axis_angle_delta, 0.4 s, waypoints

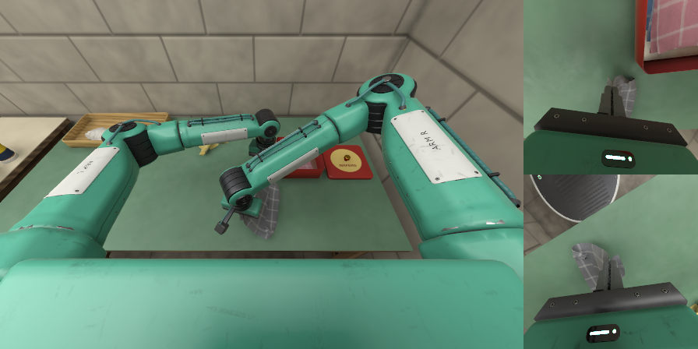R 359 58 103, 6 -1 -100, 29 96 1, 2. L 560 -8 104, -7 3 -100, -30 -95 0, 2. Base. Head 0 54. Camera 129 1 665, 58 0 -81, 0 -100 0

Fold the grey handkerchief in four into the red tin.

right position: -1.3 -3.4 5.3; rotation: -0.07 0.01 1.00 5.7; gripper: 0.5
left position: -0.5 -1.1 5.3; rotation: 0.06 0.09 0.99 6.1; gripper: 0.0
base: 0.0 0.1 0.0
